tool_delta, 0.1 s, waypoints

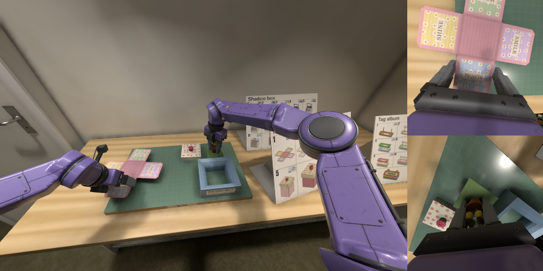R 53 453 490, 0 100 0, 77 0 -63, 34. L -321 463 310, 2 90 43, 100 0 -6, 86. Base. Camera 538, 0 61 80, 100 0 0

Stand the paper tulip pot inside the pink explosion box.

R500500438500500500497 L519545459500500499496 B500500500
